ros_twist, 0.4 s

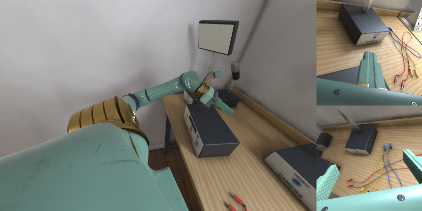R 366 -329 405, 73 40 -55, 28 -91 -30, 110. L 502 270 200, 49 -78 -38, -76 -60 25, 0. Base. Head 68 39. Camera 110 79 493, 29 72 -63, 93 -38 0

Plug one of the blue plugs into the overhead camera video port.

right_twist: {linear: {x: 0.000, y: 0.000, z: 0.000}, angular: {x: 0.00, y: 0.00, z: 0.00}}
right_gripper: {position: 0.110}
left_twist: {linear: {x: 0.164, y: 0.155, z: -0.049}, angular: {x: 0.47, y: 0.11, z: 0.35}}
left_gripper: {position: 0.000}
cmd_vel: {linear: {x: 0.000, y: 0.000}, angular: {z: 0.000}}
head: {pan: 0.00, tilt: 0.00}
